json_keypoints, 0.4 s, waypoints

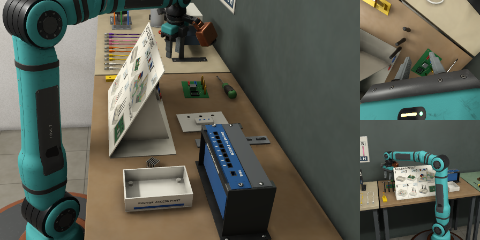R 111 606 135, -9 10 -99, 6 99 9, 48. Base. Camera 847 -574 660, -43 74 -51, 85 53 5
{"arm": {"points": [122.2, 594.7, 253.5, 109.6, 572.5, 131.5, 113.3, 639.6, 137.6]}, "base": [0.0, 0.0, 0.000]}

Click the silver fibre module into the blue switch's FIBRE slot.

{"arm": {"points": [-9.0, 562.9, 253.7, 6.8, 533.4, 133.7, -24.8, 593.0, 133.8]}}
